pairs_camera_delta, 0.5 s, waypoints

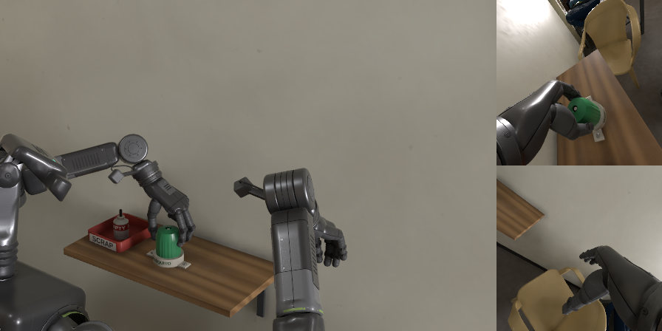R 103 187 1472, -4 92 38, 56 -30 78, 96, tips 15 -12 123, 21 106 124, 4 106 125, -13 107 122, -28 104 102. L -185 167 1931, -4 92 38, -91 -19 36, 50, tips 21 -14 124, 22 -79 125, 5 -78 125, -10 -43 56, -22 -42 51. Base. Camera 962, 4 -92 -38

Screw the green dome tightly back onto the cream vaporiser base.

R: position x=+0 y=+0 z=+0 | L: position x=+0 y=-1 z=+0 rotation rx=+0.0 ry=+2.0 rz=+0.9 grip=-15 thumb thumb_x=-9 thumb_y=-36 thumb_z=-10 index index_x=+0 index_y=+18 index_z=-3 middle middle_x=+1 middle_y=+15 middle_z=-5 ring ring_x=+0 ring_y=+0 ring_z=+0 little little_x=+1 little_y=+1 little_z=+1 | base forward=+0 left=+0 turn_left=+0.0
